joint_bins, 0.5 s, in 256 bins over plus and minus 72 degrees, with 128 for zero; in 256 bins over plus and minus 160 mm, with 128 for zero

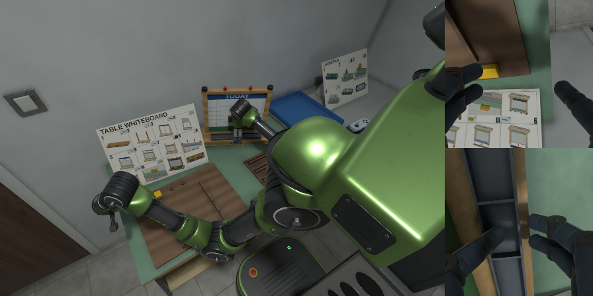R joints -24 29 83 -29 -86 -134, 640 -30 58, -2 2 -100, -89 46 3, 22, tips 0 -23 146, 12 17 146, -12 17 146. L joints 48 18 118 -2 -95 -149, 445 568 158, 30 -14 -94, 29 96 -5, 72, tips 0 45 146, 12 -44 147, -12 -44 147. Torso joints 539. Base. Camera -45 468 874, 58 -35 -73, -51 -86 1

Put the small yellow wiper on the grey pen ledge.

134 107 169 133 120 117 123 128 119 127 128 141 128 128 141 128 95 125 119 87 126 159 147 128 128 128 128 128 128 128 128 128 128 128 128 128
